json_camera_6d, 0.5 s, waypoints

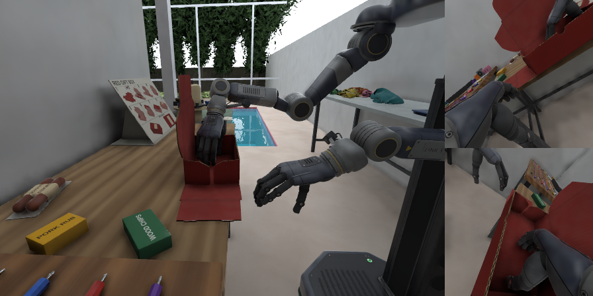R -23 31 751, 1 95 33, -26 32 -91, 71, tips 15 4 124, 21 90 125, 4 90 125, -13 90 122, -27 90 109. L 130 126 522, -34 88 33, 94 32 13, 84, tips 15 3 125, 21 -96 126, 4 -97 125, -13 -96 122, -28 -97 106. Base. Camera 1064, -1 -95 -32
{"right": {"position": [-0.023, 0.031, 0.751], "rotation": [0.967, 0.078, -0.244, -0.256, 0.317, -0.913], "gripper": 0.071, "thumb": [0.015, 0.004, 0.124], "index": [0.021, 0.090, 0.125], "middle": [0.004, 0.090, 0.125], "ring": [-0.013, 0.090, 0.122], "little": [-0.027, 0.090, 0.109]}, "left": {"position": [0.130, 0.126, 0.522], "rotation": [-0.008, -0.356, 0.935, 0.940, 0.317, 0.128], "gripper": 0.084, "thumb": [0.015, 0.003, 0.125], "index": [0.021, -0.096, 0.126], "middle": [0.004, -0.097, 0.125], "ring": [-0.013, -0.096, 0.122], "little": [-0.028, -0.097, 0.106]}, "base": [0.000, 0.000, 0.000]}

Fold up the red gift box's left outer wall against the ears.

{"right": {"position": [-0.022, 0.041, 0.753], "rotation": [0.966, 0.068, -0.250, -0.257, 0.345, -0.903], "gripper": 0.077, "thumb": [0.015, 0.004, 0.124], "index": [0.021, 0.090, 0.125], "middle": [0.001, 0.104, 0.126], "ring": [-0.013, 0.089, 0.122], "little": [-0.028, 0.092, 0.109]}, "left": {"position": [0.158, 0.152, 0.531], "rotation": [-0.007, -0.314, 0.949, 0.934, 0.338, 0.118], "gripper": 0.085, "thumb": [0.015, 0.004, 0.125], "index": [0.021, -0.096, 0.125], "middle": [0.004, -0.096, 0.125], "ring": [-0.013, -0.097, 0.122], "little": [-0.028, -0.097, 0.106]}, "base": [0.001, 0.000, 0.000]}
